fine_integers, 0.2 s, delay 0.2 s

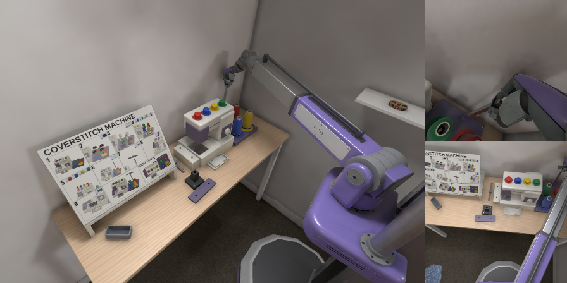R 844 -361 284, -2 -1 -100, 99 -15 -2, 0, tips 16 39 121, 17 61 122, 7 32 70, -8 29 65, -17 31 57. Base. Camera 203 705 921, 41 -63 -66, -79 -61 8
84417,-36123,28418,-23753,-20426,352,0,1638,3901,12142,1663,6058,12202,699,3205,7047,-762,2899,6455,-1666,3080,5668,0,0,0

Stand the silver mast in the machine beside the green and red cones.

85350,-36271,26257,-23673,-20615,239,0,1660,3871,12143,1713,6065,12198,695,3181,7096,-762,2899,6555,-1599,3040,5809,-2,6,0
